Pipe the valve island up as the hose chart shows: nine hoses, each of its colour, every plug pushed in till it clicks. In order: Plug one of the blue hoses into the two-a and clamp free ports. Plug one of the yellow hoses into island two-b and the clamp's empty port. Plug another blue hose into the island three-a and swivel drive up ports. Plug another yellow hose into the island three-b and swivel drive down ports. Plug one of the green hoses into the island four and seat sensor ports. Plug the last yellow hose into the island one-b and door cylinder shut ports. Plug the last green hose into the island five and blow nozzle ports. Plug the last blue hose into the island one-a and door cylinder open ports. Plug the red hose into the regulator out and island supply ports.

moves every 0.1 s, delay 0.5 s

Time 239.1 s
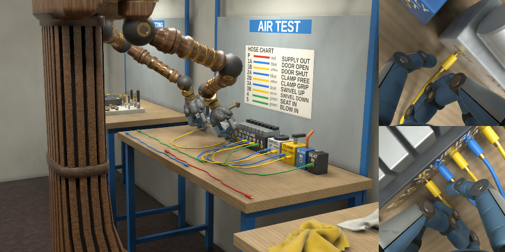C512 R557649886548587494424538447000t500535615i521501679m500493640r475500679e543549795 L520649957536591519581459542000t500466615i524500680m500508639r476500680e407531962

Rt500500507 Lt500501505
hold
hold
R499499499
Rt500499505 L499500499t500500507
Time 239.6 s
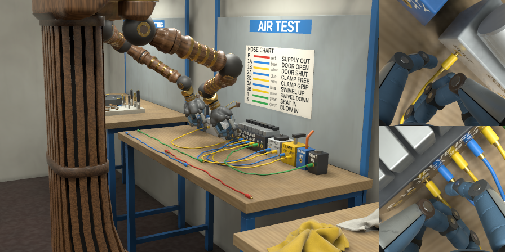C512 R557649886548587494424538447000t500534615i520500679m500492639r478500679e544549795 L520649957536591519581459542000t500465615i523500679m500507640r477500679e406531962

R498500500 L499501499
hold
Rt500500506 L499499499
L499499499
Rt500500507 Lt500501505
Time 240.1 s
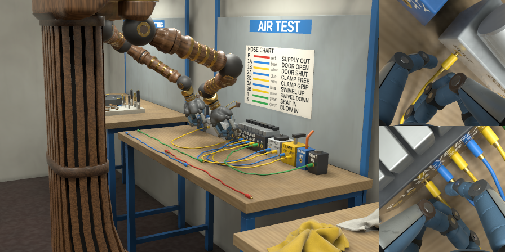C512 R557649886548587494424538447000t500535615i520500679m500493640r478500679e544549795 L520649957536591519581459542000t500466615i523500679m500508639r477500679e406531962

hold
hold
hold
Rt500499505 Lt500500507
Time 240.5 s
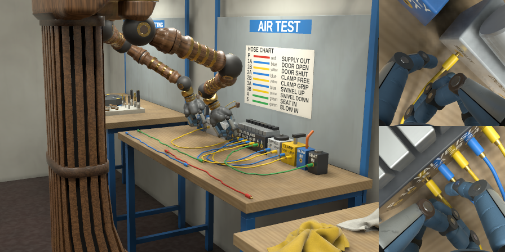C512 R557650886548587494424538447000t500534615i520500679m500492639r478500679e543550795 L520650957536591519581459542000t500465615i523500679m500507639r477500679e406531962

L500498498
hold
Rt500500506
hold
Rt500500507 Lt500501506
Lt500501505i492500499m500508489r508500499
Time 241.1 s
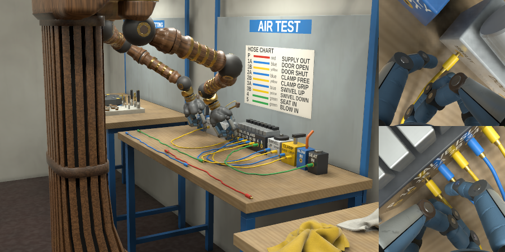C512 R557650886548587494424538447000t500535615i520500679m500492639r478500679e543550795 L520650957536591519581459542000t500465615i523500679m500508639r477500679e406531961

hold
Li491500499r509500498
Rt500499505 Lt500500507i489500497m500508489r511500496
Li488500495r511500495
Li487500494m500508489r512500495
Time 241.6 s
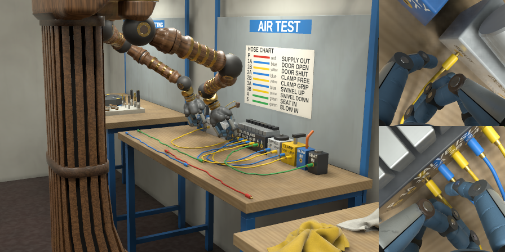C512 R557650886548587494424538447000t500535615i520500679m500492639r478500679e543550795 L520650957536591519581459542000t500465615i523500679m500507640r477500679e406531962

Rt500500506 Li486500492r512500494
hold
Rt500500507 Lt500501505m500508488
hold
